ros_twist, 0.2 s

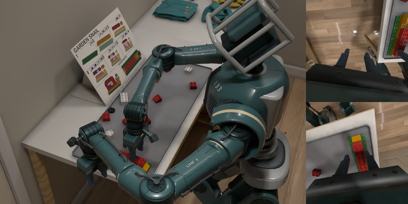R 385 121 77, 0 -1 -100, 20 98 -1, 46. L 461 317 141, 0 1 -100, -45 -89 -1, 46. Base. Camera 73 1073 1188, 19 -73 -65, -97 -25 -1

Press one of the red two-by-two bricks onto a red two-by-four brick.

right_twist: {linear: {x: 0.033, y: -0.244, z: 0.074}, angular: {x: 0.01, y: -0.01, z: -0.55}}
right_gripper: {position: 0.046}
left_twist: {linear: {x: 0.000, y: 0.000, z: 0.000}, angular: {x: 0.00, y: 0.00, z: 0.00}}
left_gripper: {position: 0.046}
cmd_vel: {linear: {x: 0.000, y: 0.000}, angular: {z: 0.00}}
